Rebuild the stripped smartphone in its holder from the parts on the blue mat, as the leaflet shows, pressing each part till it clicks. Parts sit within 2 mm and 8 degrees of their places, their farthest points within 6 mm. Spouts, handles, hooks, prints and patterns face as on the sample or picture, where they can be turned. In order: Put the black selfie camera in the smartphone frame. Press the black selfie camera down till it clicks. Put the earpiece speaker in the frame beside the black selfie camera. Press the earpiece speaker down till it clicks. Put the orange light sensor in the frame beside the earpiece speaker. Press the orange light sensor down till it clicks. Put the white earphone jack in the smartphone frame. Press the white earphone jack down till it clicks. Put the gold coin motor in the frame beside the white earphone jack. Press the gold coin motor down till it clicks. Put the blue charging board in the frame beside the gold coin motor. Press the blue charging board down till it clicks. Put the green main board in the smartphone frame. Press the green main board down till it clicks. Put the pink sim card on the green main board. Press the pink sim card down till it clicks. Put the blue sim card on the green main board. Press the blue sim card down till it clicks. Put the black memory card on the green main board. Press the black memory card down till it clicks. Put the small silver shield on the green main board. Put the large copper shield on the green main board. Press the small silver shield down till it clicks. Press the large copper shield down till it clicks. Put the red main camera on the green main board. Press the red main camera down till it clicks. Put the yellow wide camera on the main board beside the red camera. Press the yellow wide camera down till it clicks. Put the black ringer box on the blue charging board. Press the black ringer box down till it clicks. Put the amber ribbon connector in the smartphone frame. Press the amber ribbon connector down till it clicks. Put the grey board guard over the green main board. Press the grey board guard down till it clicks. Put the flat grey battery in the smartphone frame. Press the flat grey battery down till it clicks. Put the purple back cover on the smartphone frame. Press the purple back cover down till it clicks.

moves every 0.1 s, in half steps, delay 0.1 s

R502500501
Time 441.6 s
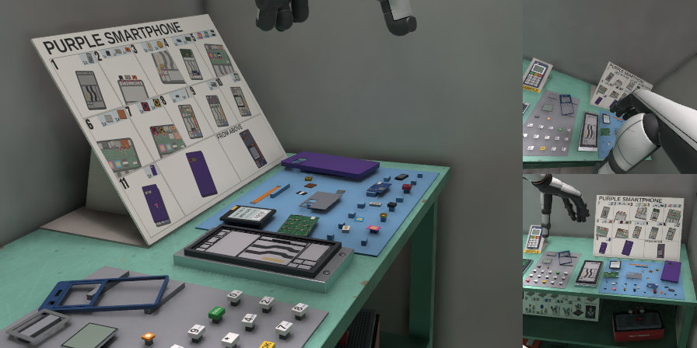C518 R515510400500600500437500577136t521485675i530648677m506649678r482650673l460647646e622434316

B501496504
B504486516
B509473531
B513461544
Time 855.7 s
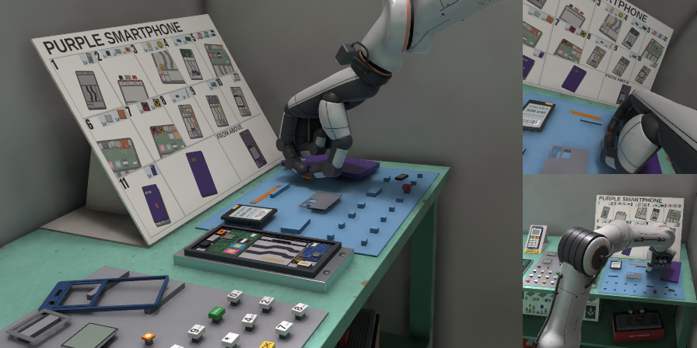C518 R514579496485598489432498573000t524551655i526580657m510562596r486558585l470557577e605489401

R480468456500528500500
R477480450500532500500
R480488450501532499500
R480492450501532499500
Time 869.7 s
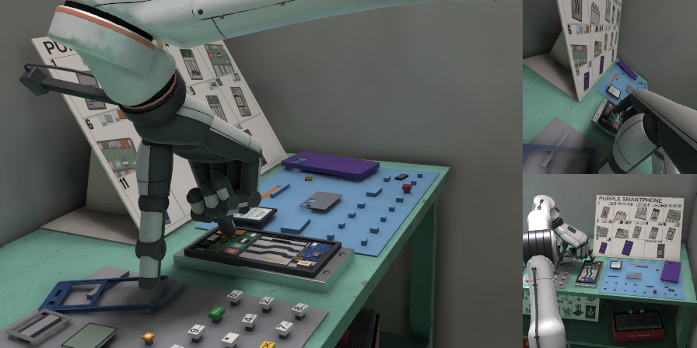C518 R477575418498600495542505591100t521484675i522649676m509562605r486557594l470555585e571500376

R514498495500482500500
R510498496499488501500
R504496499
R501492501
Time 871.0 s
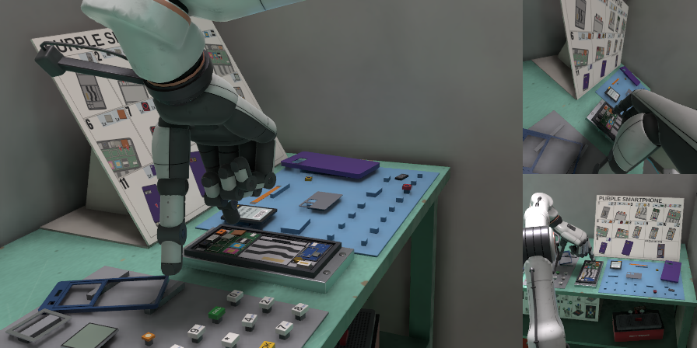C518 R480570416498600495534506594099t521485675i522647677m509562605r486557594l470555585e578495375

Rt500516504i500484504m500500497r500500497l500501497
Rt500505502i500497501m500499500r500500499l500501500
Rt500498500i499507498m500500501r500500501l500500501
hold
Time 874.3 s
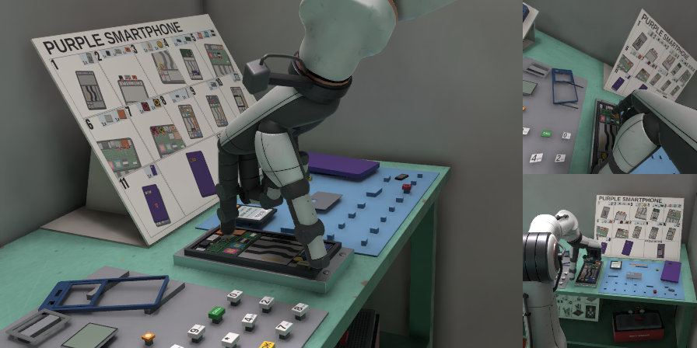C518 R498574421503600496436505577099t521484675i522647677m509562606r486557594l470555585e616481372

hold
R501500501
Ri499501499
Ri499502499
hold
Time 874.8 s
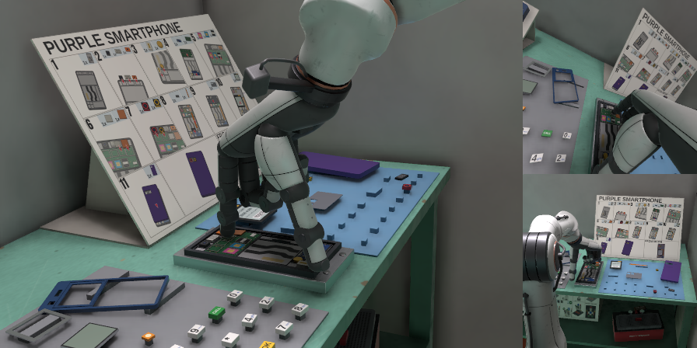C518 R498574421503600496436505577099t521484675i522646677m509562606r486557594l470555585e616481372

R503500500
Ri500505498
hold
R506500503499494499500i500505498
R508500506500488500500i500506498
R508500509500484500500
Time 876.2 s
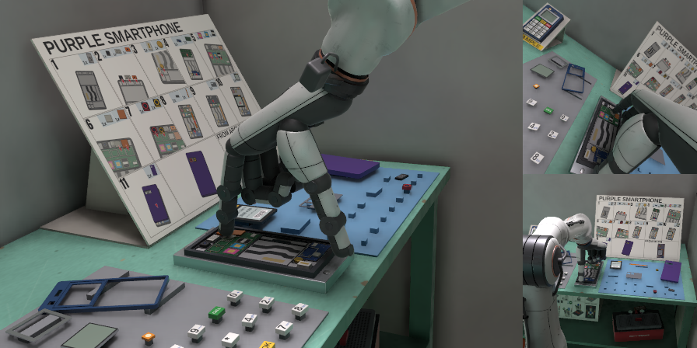C518 R501574425504600497417505556100t521484675i521649676m509562606r486557594l470555585e620481372

R503488500i500498501
R503482503i500499500
R504476504i500501500
R507480507i500501500
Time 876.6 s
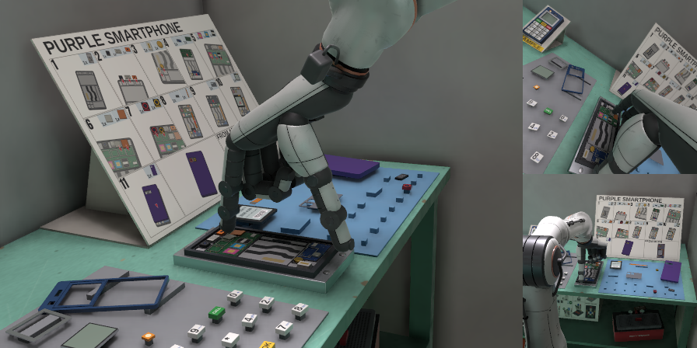C518 R502572426504600497417505556100t521484675i521648676m509562606r486557594l470555585e620481372

R505488509
R504494504
hold
hold
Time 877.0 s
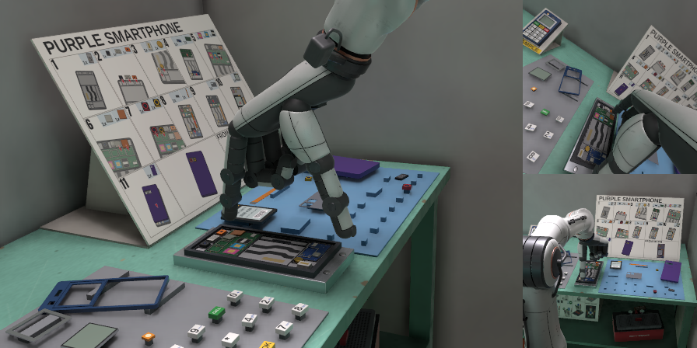C518 R503569427504600497418505556100t521484675i521648676m509562606r486557594l470555585e621481371

Rt500504501i500496501
hold
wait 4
R497500491499514501500t500499500i500501500
R493500481496528501500t500496499i500504499
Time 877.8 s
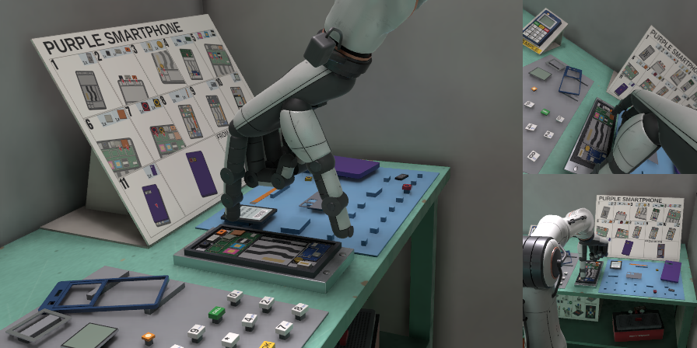C518 R502570426504600496420505560094t521488676i521645677m509562606r486557594l470555585e621481371

R488500476496534501500
R486498477497534500500
R485498478497536500500
R483498480494536500500
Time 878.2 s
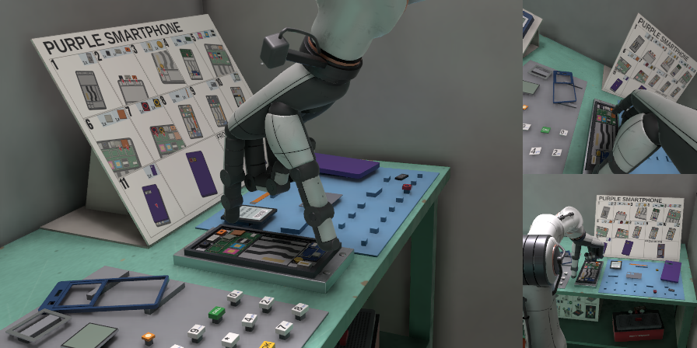C518 R500569421502600493436507576099t521484675i521648676m509562606r486557594l470555585e620481371

R481500483494536500500
R482500484496536498500
R481498485497536500500
R479498487496536501500
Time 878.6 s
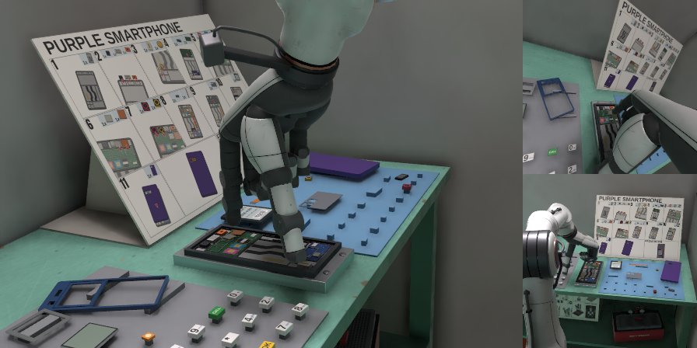C518 R494569417498599489463510593100t521484675i521648676m509562606r486557594l470555585e611482372

R480500488494536500500
R480498491494536500500
R479498492494534500500
R478498494494534500500
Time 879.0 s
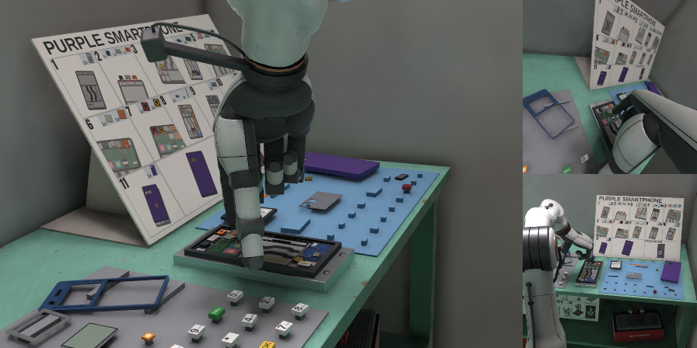C518 R490569415495599486487513598100t521484675i521648676m509562606r486557594l470555585e604484373

R477500497496536498500
R477500499496536501500
R480500502496534501500
R479498504494536500500
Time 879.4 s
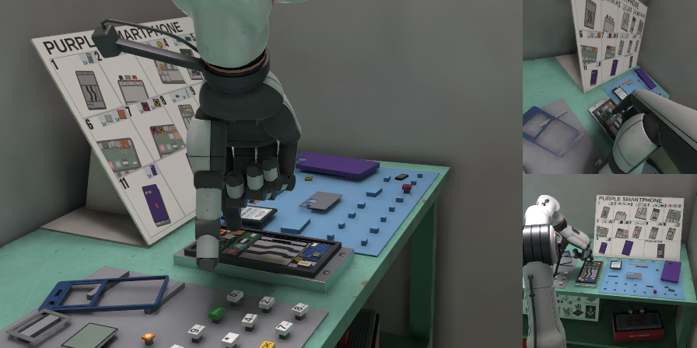C518 R484569414489598485517517597100t521484675i521648676m509562606r486557594l470555585e591488374

R477500505494536500500
R479502507494534500500
R481502509496536501500
R483504511496532501500
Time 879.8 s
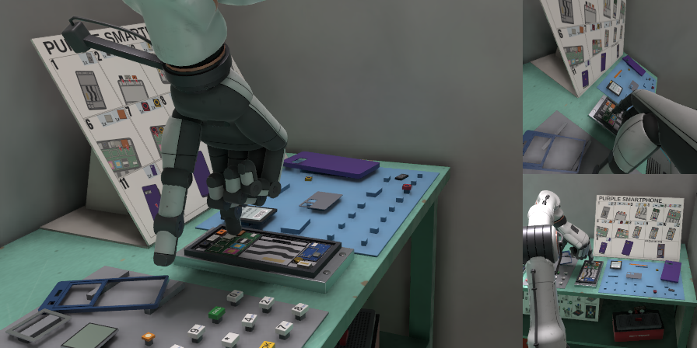C518 R479570416485598485544521587100t521484675i521648676m509562606r486557594l470555585e580494377

R488508508497520500500
R498510504
R503506500
hold
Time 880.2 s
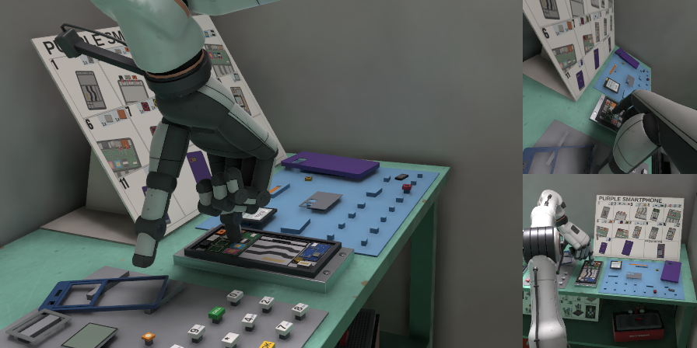C518 R477572417484597485552521583100t521484675i521648676m509562606r486557594l470555585e576497378

R500498500
R497498503
hold
R498498504
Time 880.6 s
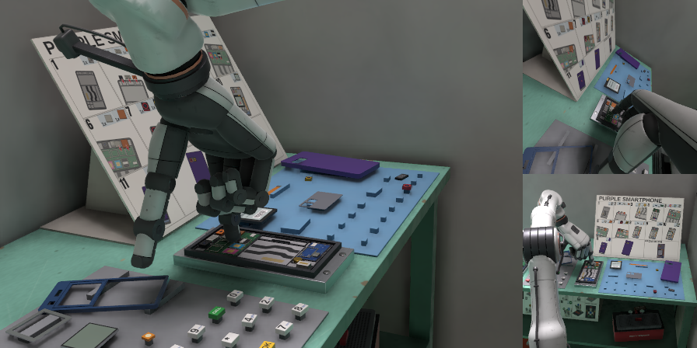C518 R476572417484598485552521583100t521484675i521648676m509562606r486557594l470555585e576497378

hold
hold
Ri502500500
hold
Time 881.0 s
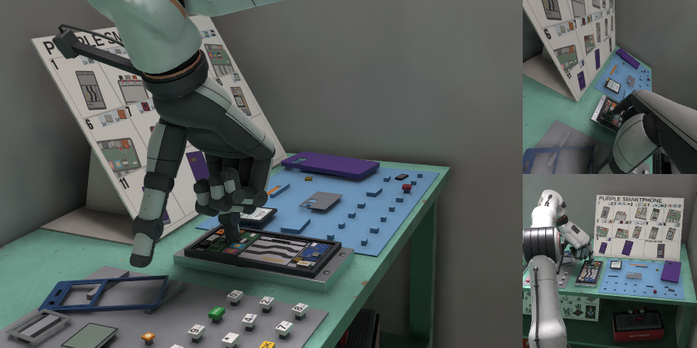C518 R476572417484597485552522583100t521484675i520648676m509562606r486557594l470555585e575497378

R504496499
R506492497i502500500
R506490497i502500500
R504490499i500501500
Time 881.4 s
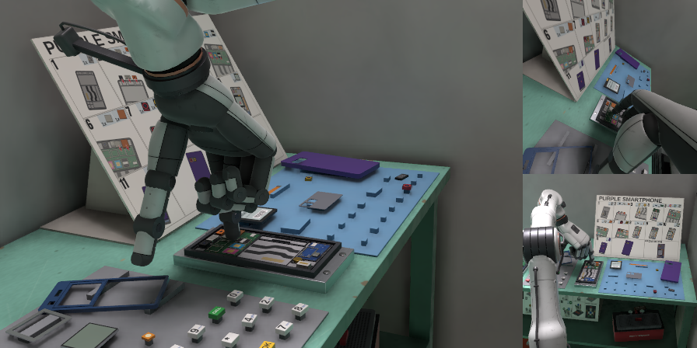C518 R477571417484597485552522583099t521484675i522648676m509562606r486557594l470555585e576497378

Ri499500500
R503496500
hold
hold
hold
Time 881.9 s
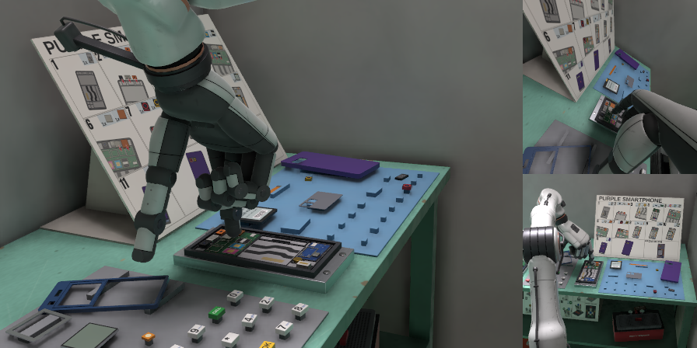C518 R477570416484597485551522583099t521484675i521648676m509562606r486557594l470555585e576496378

hold
R503498503
R507498507
R514498512
R517500515
R515504513
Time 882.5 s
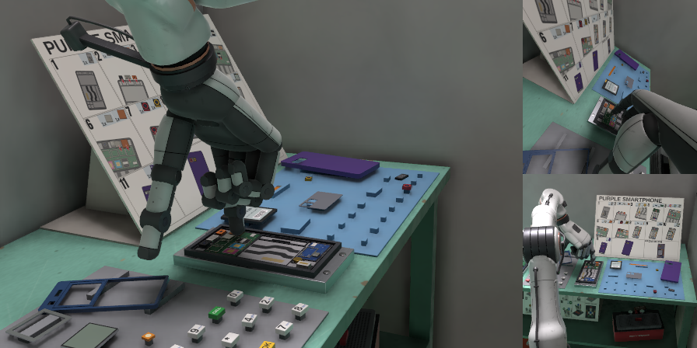C518 R479570419484597485551522583099t521484675i521648676m509562606r486557594l470555585e578495378

R510506510
R504506504
hold
hold
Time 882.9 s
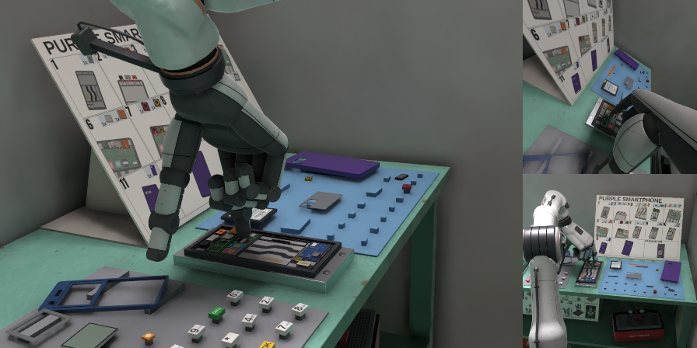C518 R480572420484597485551522583099t521484675i521648676m509562606r486557594l470555585e579495379

hold
R499498501
R497498503
R497498503
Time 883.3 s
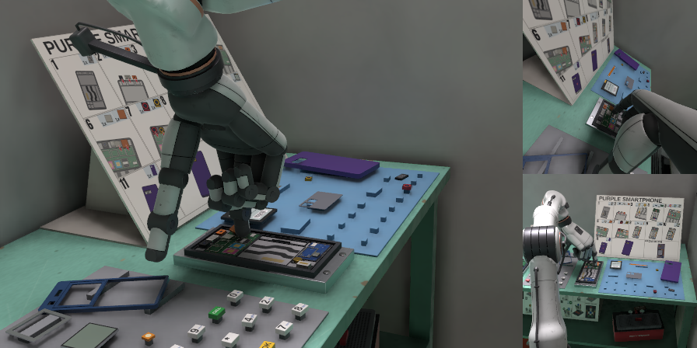C518 R479572420484598485551521583100t521484675i521648676m509562606r486557594l470555585e578496379

R497498503
hold
R500498503
hold
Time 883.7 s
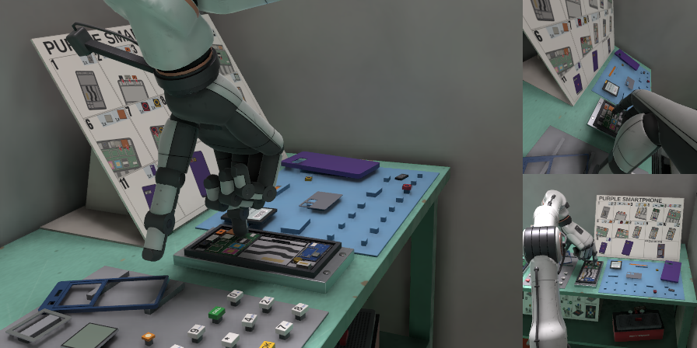C518 R479572420484598485552521583100t521484675i521648676m509562606r486557594l470555585e577496379

hold
Ri502500500
R503492500
R503486497501500499500
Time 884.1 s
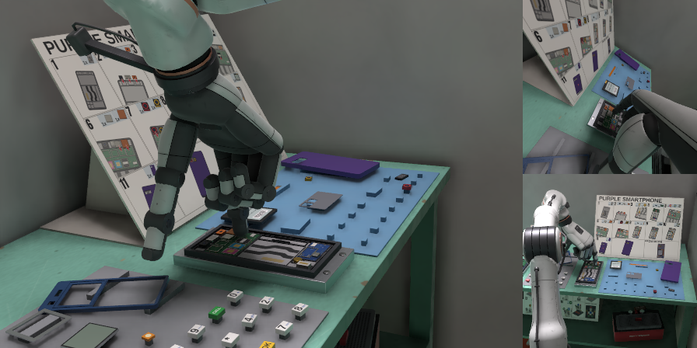C518 R479572421484598485552521583100t521484675i521648676m509562606r486557594l470555585e577496379

R496486496509502489500i502499500
R492494494515502481500i500500501
R490500493513502482500
R493498493510504485500i499501500
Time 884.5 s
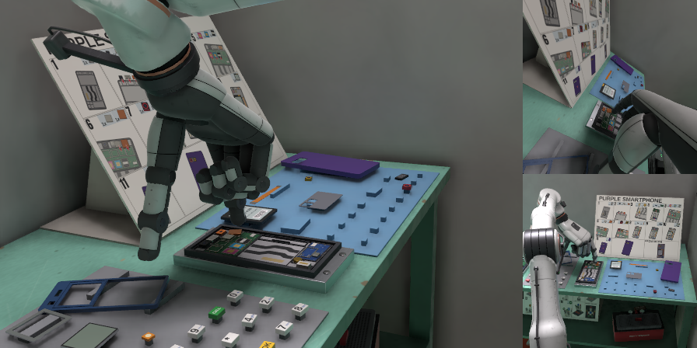C518 R477570420494600493555509583100t521484675i522648676m509562606r486557594l470555585e570501378

hold
hold
hold
Rt500504501i500496501
hold
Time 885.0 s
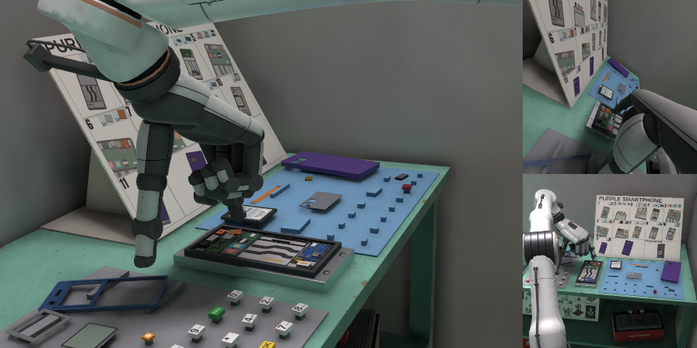C518 R477570419498600495556505583099t521485675i522648676m509562606r486557594l470555585e567504377

Ri500497501
hold
hold
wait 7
R509498497500488500500
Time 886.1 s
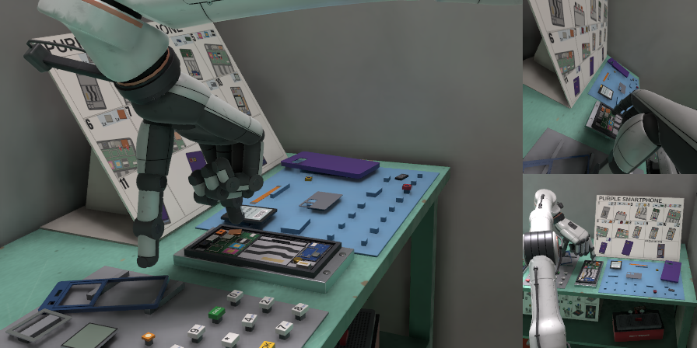C518 R477570419497600495556505583094t521488676i522645677m509562606r486557594l470555585e567504377

R516498493499478499500
R523496492496472498500
R524496493496470498500
R526494495496470498500
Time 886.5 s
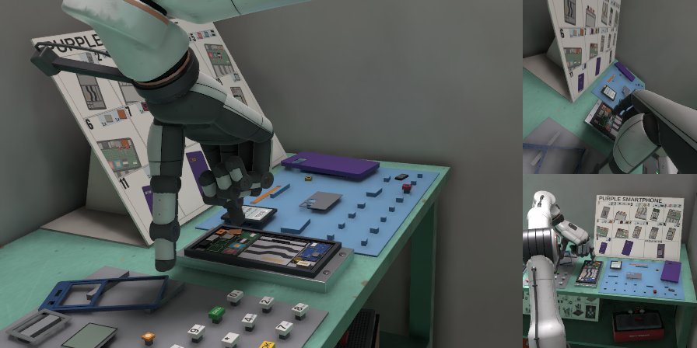C518 R481570418500600493539507592094t521488676i522645677m509562606r486557594l470555585e575497376

R526494495496470498500
R524496496496470498500
R524496499496468498500
R525494501494468500500
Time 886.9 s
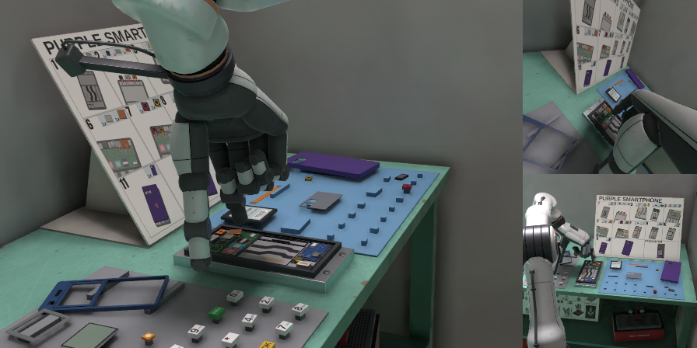C518 R486569417504599490519509598094t521488676i522645677m509562606r486557594l470555585e583492375

R525492501494470500500
R527492502494470500500
R525494503494470500500
R525494506494470500500
